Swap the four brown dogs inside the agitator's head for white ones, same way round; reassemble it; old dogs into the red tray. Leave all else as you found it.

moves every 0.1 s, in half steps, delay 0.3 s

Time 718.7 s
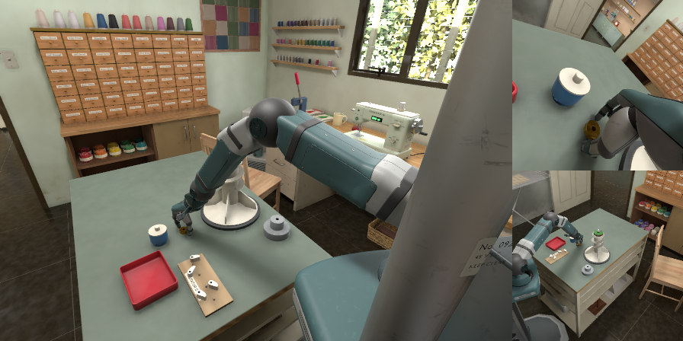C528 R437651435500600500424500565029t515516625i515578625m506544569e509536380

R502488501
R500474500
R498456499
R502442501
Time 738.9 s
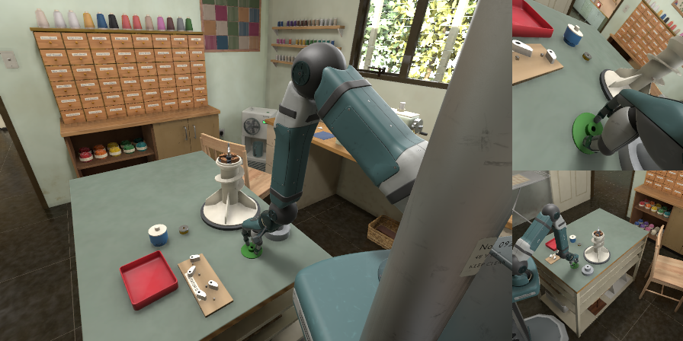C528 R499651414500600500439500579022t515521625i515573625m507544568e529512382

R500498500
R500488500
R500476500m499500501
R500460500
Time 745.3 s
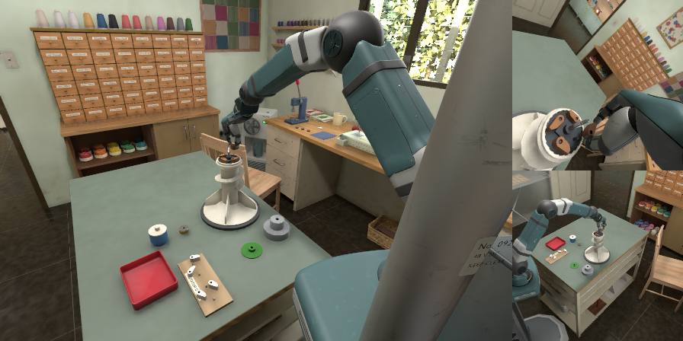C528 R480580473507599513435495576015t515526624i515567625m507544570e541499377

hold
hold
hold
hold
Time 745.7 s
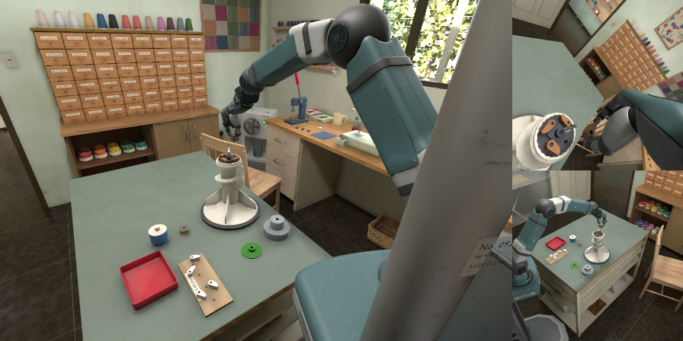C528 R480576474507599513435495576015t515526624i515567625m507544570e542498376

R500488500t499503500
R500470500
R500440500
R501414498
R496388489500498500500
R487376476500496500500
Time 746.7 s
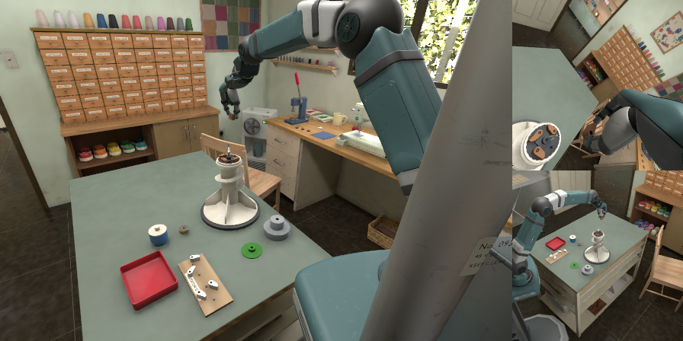C528 R478550470507599513433495574015t515525625i515567625m507544570e544492369

R432492377500478500500
R429498374498476499500
R430500372498474499500
R428500371500474500500
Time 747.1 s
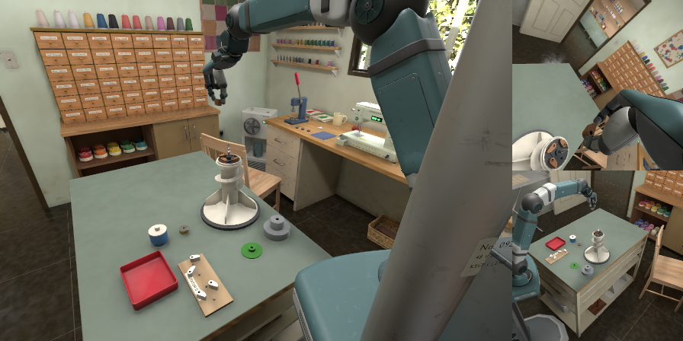C528 R467540450505599514424494565015t515525625i515567625m507544570e546486357

R428500371499474502500
R429502369497474501500
R427502369498474499500
R426502370500472500500
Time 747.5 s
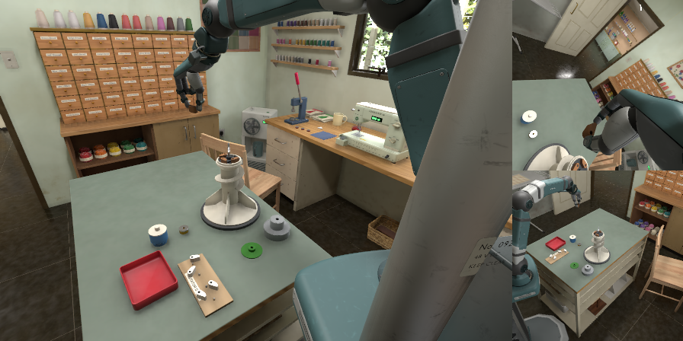C528 R453539425502599515414494550015t515525625i515567625m507544570e546483347

R429514374500474500500t501504499
R434532381500476500500
R446560399498480499500
R457586422500484500500
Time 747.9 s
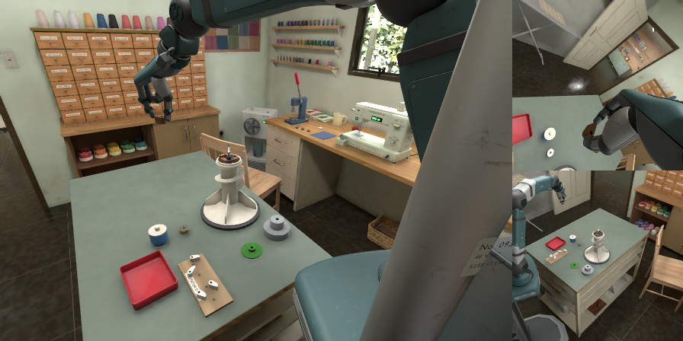C528 R439540399500599515406495533015t515525625i515567625m507544570e545482342

R474606452
R488614474499496502500
R494614489
R498614495
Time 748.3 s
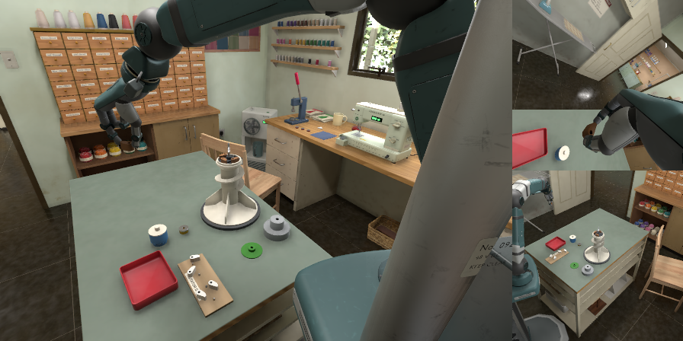C528 R429553381498599515402495520015t515526624i515567625m507544570e539484340

R499614497
R501614498
R501614498
R500612500
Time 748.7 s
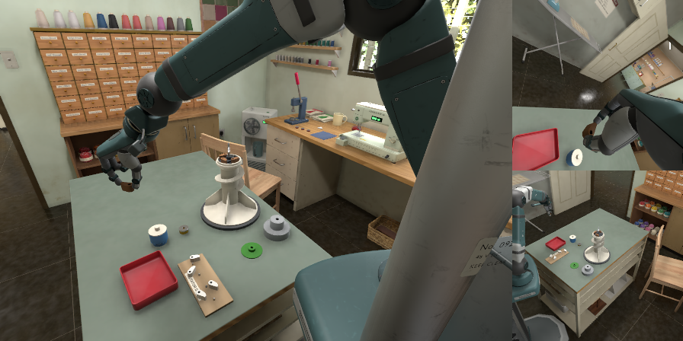C528 R428577379498599514402495519015t515526624i515567625m507544570e532487342

R501612503
R502612501
R502614501
R500612500
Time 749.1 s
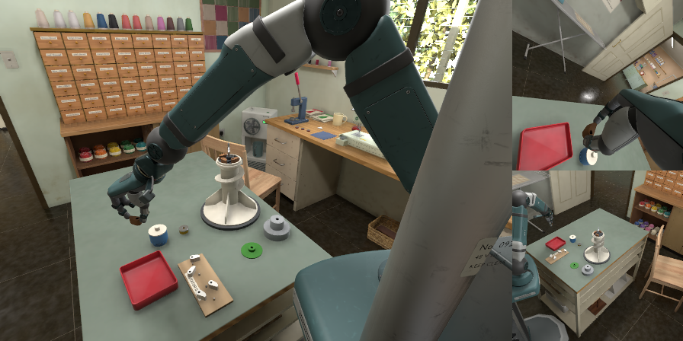C528 R428600379497599514402495519015t515526624i515567625m507544570e521495346

R500612500
R500608500
R503596499
R500578500
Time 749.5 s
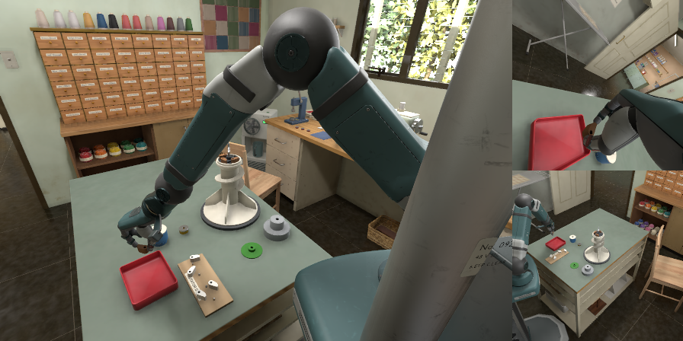C528 R428623380498599514402495519015t515526624i515567625m507544570e510506351

R500560500
R500548500
R501536498
R501528498
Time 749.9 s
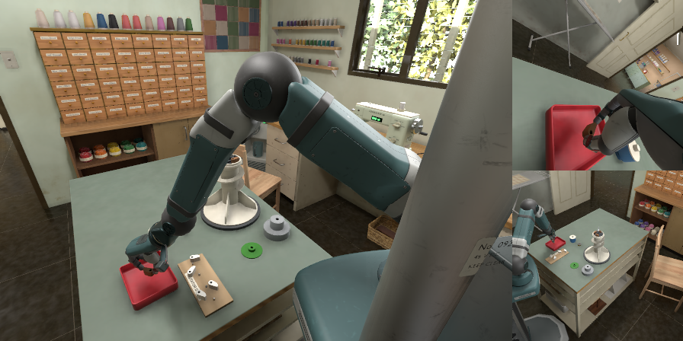C528 R428642380498599514402495519015t515526624i515567625m507544570e502518354

R501516498
Rt499504499
hold
hold
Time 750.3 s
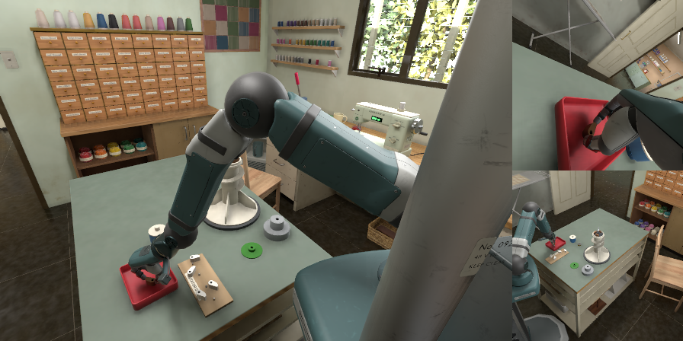C528 R428649379497599514402495519015t515526624i515567625m507544570e500522354

hold
Rt500503500
Rt500501500i500499500
Rt500499500i500501500
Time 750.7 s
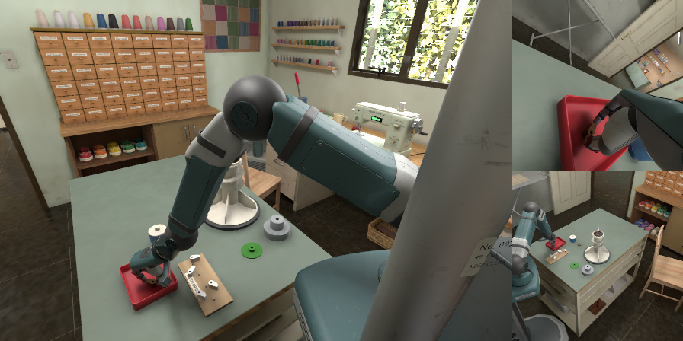C528 R428650379497599514402495519015t514526624i515567625m507544570e500522354

Rt500497500i500503500
Rt500495500i500505500
R501500503t500495500i500506500m500500502
Rt501496500i500504500
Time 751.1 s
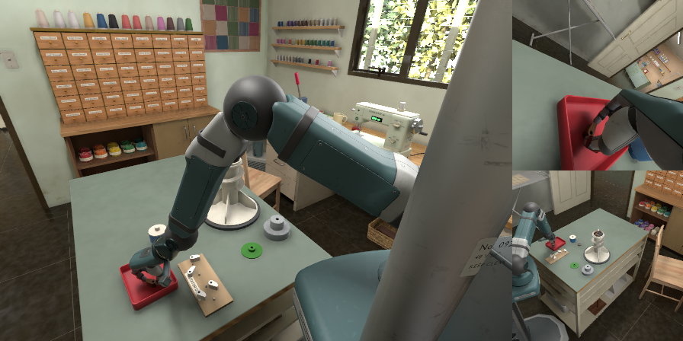C528 R428650379497599514402494519016t514525624i515568625m507544570e500522354

Rt501498500m500500503
R500498500m500500503
R500488500
R499474497
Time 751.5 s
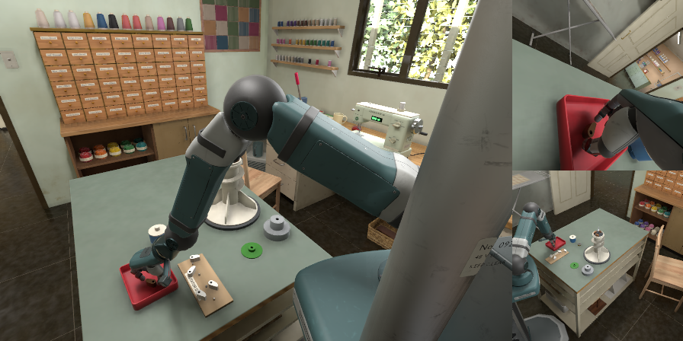C528 R429650380497599515402495519024t515520624i515574625m507544571e500522355

R501462498
R503454499
R501436503
R499418502
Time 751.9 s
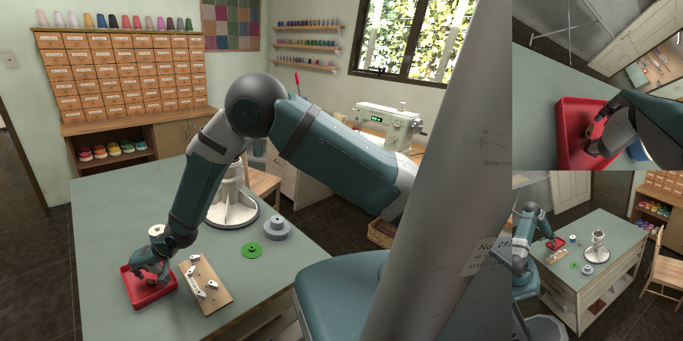C528 R428646379497599515402494519025t515519624i515574625m507544574e502519354

R500394500
R500374500
R501360498
R500358500
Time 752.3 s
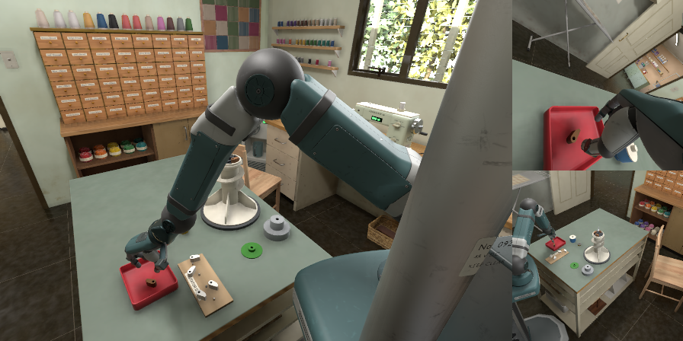C528 R428632380497599515402494519025t515519624i515574625m507544574e509508351

R500356500
R499356502
R500358500
R502358501
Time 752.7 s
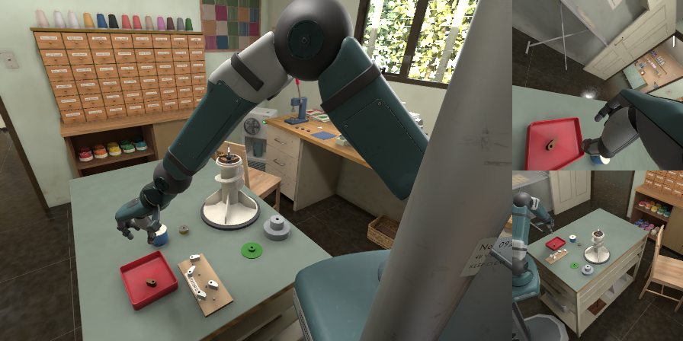C528 R428604379497599515402494519025t515519624i515574625m507544574e523494346

R500358500
R500358504
R508362515498504499500
R520372532498510499500
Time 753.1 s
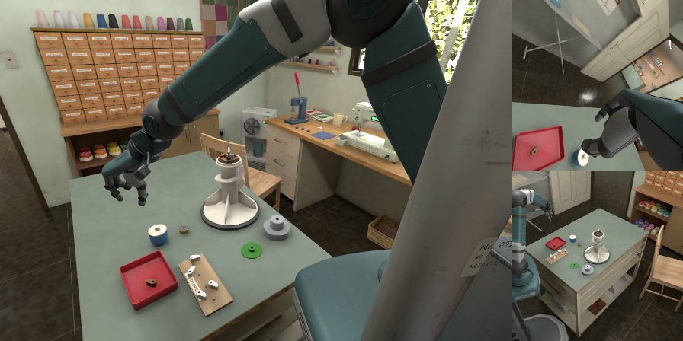C528 R429574379497599515402494519025t515519624i515574625m507544574e535486341

R537396562496518500500
R554426587496526500500
R566460608494530499500
R575482619494534499500
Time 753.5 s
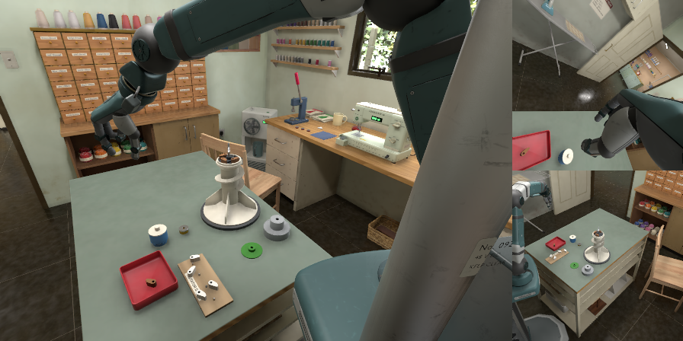C528 R431547384498599514403495524025t515519624i515574625m507544574e543482340

R576496624493536501500
R578500625495536502500
R579502628495536502500
R581502629495536502500
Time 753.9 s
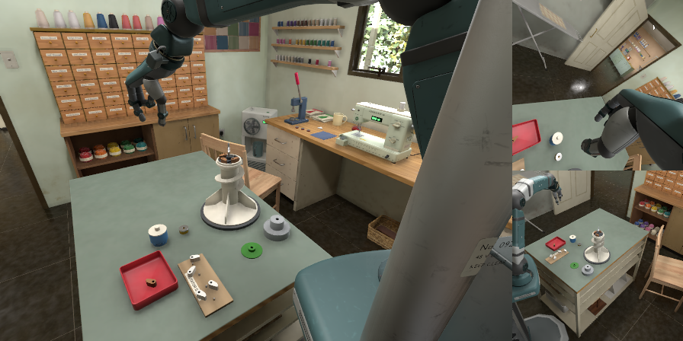C528 R445539405500600509411496545025t515519624i515574625m507544574e547482344

R583502629493534501500
R583502629495534502500
R582508627495534502500
R581518624495532502500
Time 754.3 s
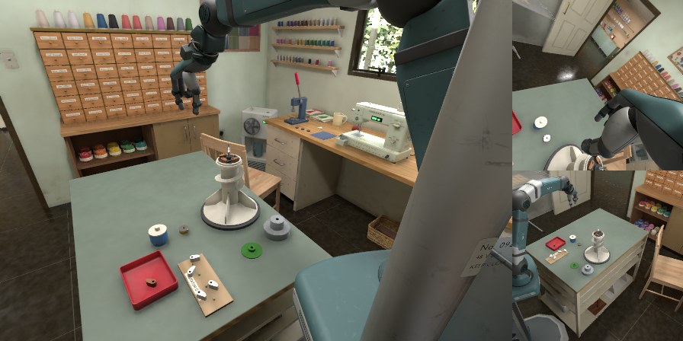C528 R460539429500600504425497566025t515519624i515574625m507544574e548483351

R572544611496528503500
R560574592496524503500
R544608562499516502500
R527626537500508500500
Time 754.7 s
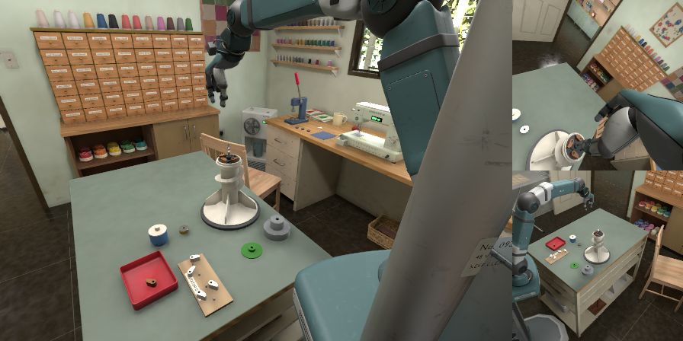C528 R475541453500600500442500582025t515519624i515574625m507544574e547487362

R512622517
R504604506
R502574501
R503546499
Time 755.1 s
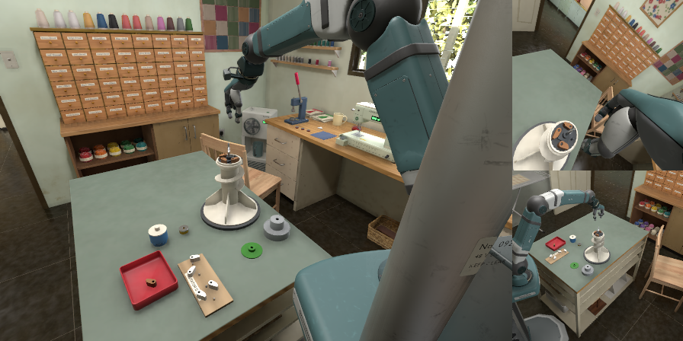C528 R483563465499600498451501587025t515519624i515574625m507544574e545492369

R503522499
R500506500
R498500499
hold
